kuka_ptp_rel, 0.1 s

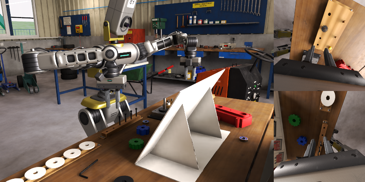R joints 110 82 -102 126 -83 95 -73, 330 -331 132, 1 1 -100, -89 -45 -1, 28. L joints 123 62 -117 117 -75 86 -31, 383 269 150, 0 0 -100, 99 16 0, 32. Torso joints 380. Base. Camera 944 -956 412, -60 76 -25, 79 61 -2

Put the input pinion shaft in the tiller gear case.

R: PTP_REL {A1 0.06, A2 0.01, A3 0.04, A4 -0.06, A5 0.08, A6 0.08, A7 -0.06}
L: PTP_REL {A1 0.34, A2 2.42, A3 -1.25, A4 -0.78, A5 -1.14, A6 0.20, A7 -2.79}
